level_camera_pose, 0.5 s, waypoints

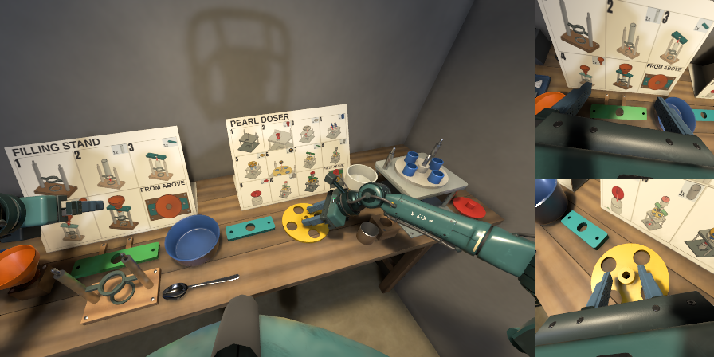R 128 538 425, -64 72 27, 39 0 92, 46. L -422 354 298, -11 71 69, 99 1 15, 110. Base. Camera 578, 0 67 74, 100 0 0
R532634356436572527539500592046 L394588324489571569599501515110 B500500500

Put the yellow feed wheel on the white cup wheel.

R531638357436572527539500592046
